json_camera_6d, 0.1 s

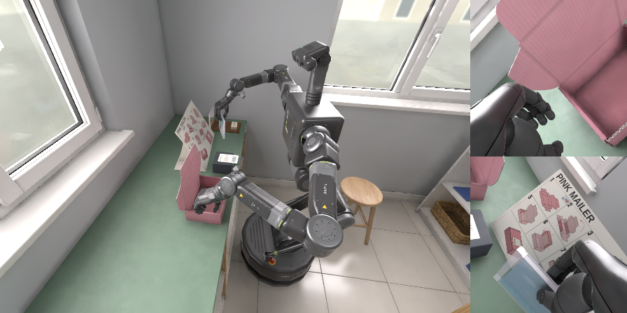R -84 -239 1372, -7 81 58, -86 25 -45, 4, tips 16 35 124, 17 56 126, 4 53 124, -12 49 121, -27 49 109. L -105 211 884, -3 79 61, 94 22 -24, 31, tips 15 -24 124, 21 -70 126, 4 -70 125, -12 -70 122, -27 -73 109. Base. Camera 1611, 3 -79 -61
{"right": {"position": [-0.084, -0.239, 1.372], "rotation": [0.513, 0.529, -0.676, -0.856, 0.254, -0.450], "gripper": 0.004, "thumb": [0.016, 0.035, 0.124], "index": [0.017, 0.056, 0.126], "middle": [0.004, 0.053, 0.124], "ring": [-0.012, 0.049, 0.121], "little": [-0.027, 0.049, 0.109]}, "left": {"position": [-0.105, 0.211, 0.884], "rotation": [0.327, -0.570, 0.754, 0.945, 0.223, -0.241], "gripper": 0.031, "thumb": [0.015, -0.024, 0.124], "index": [0.021, -0.070, 0.126], "middle": [0.004, -0.070, 0.125], "ring": [-0.012, -0.070, 0.122], "little": [-0.027, -0.073, 0.109]}, "base": [0.000, 0.000, 0.000]}

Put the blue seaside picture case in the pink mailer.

{"right": {"position": [-0.082, -0.217, 1.343], "rotation": [0.568, 0.505, -0.650, -0.820, 0.278, -0.501], "gripper": 0.000, "thumb": [0.016, 0.062, 0.112], "index": [0.019, 0.036, 0.118], "middle": [0.004, 0.047, 0.122], "ring": [-0.012, 0.047, 0.120], "little": [-0.027, 0.050, 0.109]}, "left": {"position": [-0.105, 0.210, 0.884], "rotation": [0.327, -0.569, 0.754, 0.945, 0.223, -0.240], "gripper": 0.031, "thumb": [0.015, -0.024, 0.124], "index": [0.021, -0.070, 0.126], "middle": [0.004, -0.070, 0.125], "ring": [-0.012, -0.070, 0.122], "little": [-0.027, -0.073, 0.109]}, "base": [0.000, 0.000, 0.000]}
